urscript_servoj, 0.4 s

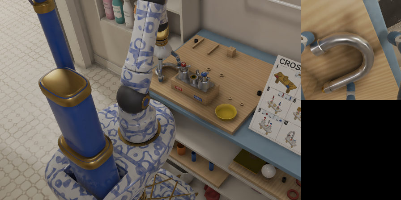R joints -7 28 23 119 -18 34 13, 422 182 780, 2 3 -100, 88 48 3, 132, tips 0 -72 146, 62 36 146, -67 39 147. Torso joints 432. Base. Camera -485 -652 1799, 49 52 -70, 65 -76 -10
servoj([-0.1173, 0.4954, 0.4021, 2.0725, -0.3083, 0.5985, 0.2288])
rq_move(19)
set_thumb([0.000, -0.072, 0.146])
set_index([0.062, 0.036, 0.146])
set_middle([-0.067, 0.039, 0.147])
set_torso([0.432])
set_base([0.000, 0.000, 0.0000])

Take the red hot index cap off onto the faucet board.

servoj([-0.1058, 0.4716, 0.4151, 2.0676, -0.2912, 0.6261, 0.2145])
rq_move(24)
set_index([0.063, 0.036, 0.146])
set_middle([-0.063, 0.036, 0.147])
set_base([0.000, 0.000, -0.0003])
